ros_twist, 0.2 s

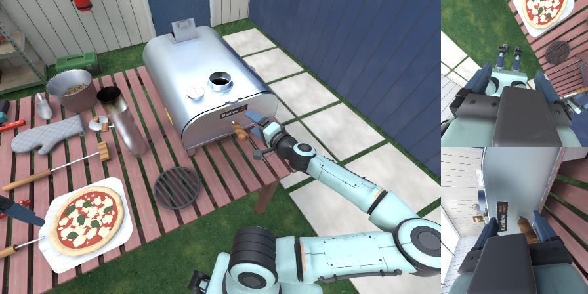R 38 -593 214, 76 -60 -25, -35 -5 -94, 76. L 296 -20 442, 0 0 -100, 0 -100 0, 94. Camera -21 -69 790, 19 -55 -82, -95 -32 0

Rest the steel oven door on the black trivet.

right_twist: {linear: {x: 0.000, y: -0.011, z: -0.039}, angular: {x: 0.03, y: -0.33, z: -0.17}}
right_gripper: {position: 0.076}
left_twist: {linear: {x: 0.000, y: 0.000, z: 0.000}, angular: {x: 0.00, y: 0.00, z: 0.00}}
left_gripper: {position: 0.094}
